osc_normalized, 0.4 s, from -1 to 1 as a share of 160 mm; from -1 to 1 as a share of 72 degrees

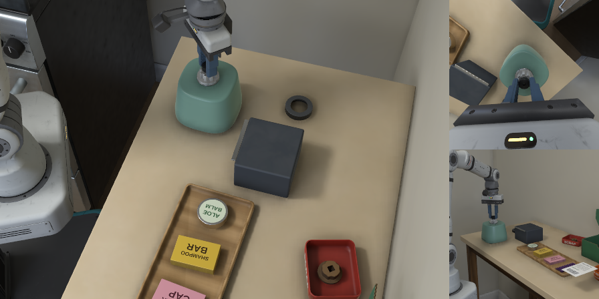R 494 13 138, 0 0 -100, -26 97 0, 23. Camera 347 -834 1077, 12 56 -82, 98 -20 0

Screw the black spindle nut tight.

[0.001, -0.001, 0.006, 0.000, 0.000, -0.002, 0.31]
